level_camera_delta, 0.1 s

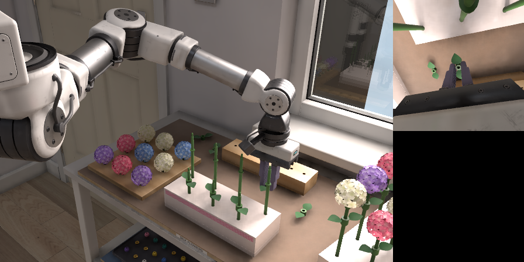R 169 579 796, 0 100 1, -79 -1 62, 13. Base. Camera 1408, 0 48 88, 100 0 0

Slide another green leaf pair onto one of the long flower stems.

R486444491500478500496
